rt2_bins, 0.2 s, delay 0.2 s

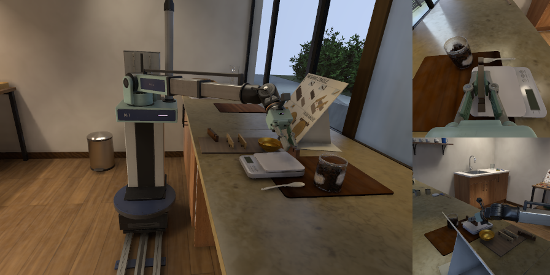R 885 546 87, 86 3 -51, 0 -100 -5, 11. Base. Camera 1541 178 352, -93 15 -34, 14 99 5

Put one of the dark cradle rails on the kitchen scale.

0 128 128 124 128 128 128 255 128 128 128
